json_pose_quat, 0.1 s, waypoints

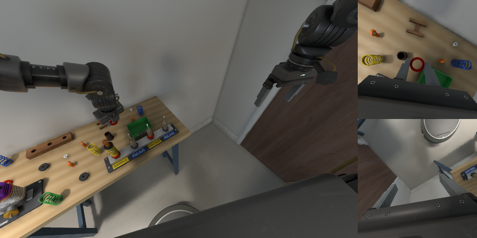R 375 -416 304, 0 0 -100, 0 100 0, 110. L 598 207 111, 32 23 -92, 59 -80 0, 36. Base. Camera 126 -19 584, 64 -16 -75, -23 -97 0
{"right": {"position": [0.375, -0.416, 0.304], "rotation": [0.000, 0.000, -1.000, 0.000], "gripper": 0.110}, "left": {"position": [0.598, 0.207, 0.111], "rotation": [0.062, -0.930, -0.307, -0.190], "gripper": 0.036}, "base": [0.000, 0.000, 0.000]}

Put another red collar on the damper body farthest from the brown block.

{"left": {"position": [0.575, 0.090, 0.143], "rotation": [0.045, -0.954, -0.222, -0.196], "gripper": 0.027}, "base": [0.000, 0.000, 0.001]}
